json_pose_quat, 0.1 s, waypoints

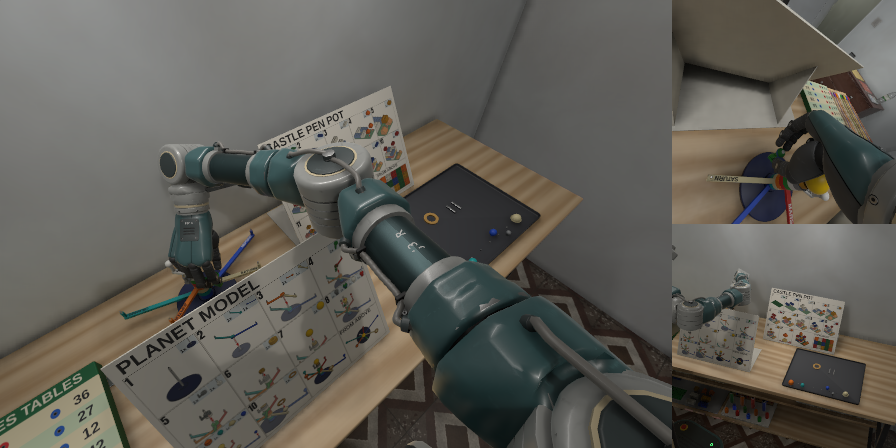R 542 51 139, -1 -1 -100, -93 37 0, 17, tips 15 31 124, 23 63 125, 7 63 125, -10 40 66, -22 39 60. Base. Head -24 50. Camera 125 -33 706, 59 -26 -77, -41 -91 0
{"arm": {"position": [0.542, 0.051, 0.139], "rotation": [0.005, 0.560, -0.829, 0.001], "gripper": 0.017, "thumb": [0.015, 0.031, 0.124], "index": [0.023, 0.063, 0.125], "middle": [0.007, 0.063, 0.125], "ring": [-0.010, 0.040, 0.066], "little": [-0.022, 0.039, 0.060]}, "base": [0.000, 0.000, 0.000], "head": [-0.419, 0.872]}

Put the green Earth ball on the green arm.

{"arm": {"rotation": [0.004, 0.559, -0.829, 0.002], "gripper": 0.007, "thumb": [0.015, 0.036, 0.124], "index": [0.023, 0.059, 0.125], "middle": [0.007, 0.058, 0.125], "ring": [-0.010, 0.040, 0.065], "little": [-0.021, 0.039, 0.059]}, "head": [-0.423, 0.872]}
